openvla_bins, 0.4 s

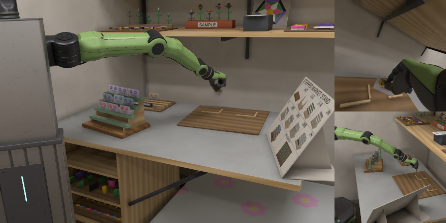R 260 -111 1674, 20 77 60, 80 -49 36, 0, tips 21 45 123, 21 57 126, 6 34 78, -10 33 67. Base. Camera 559, -3 -95 -30

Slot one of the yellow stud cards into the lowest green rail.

128 127 127 129 128 128 0 128 128 128 128 128 128 128 128 128 128 128 128 87 131 96
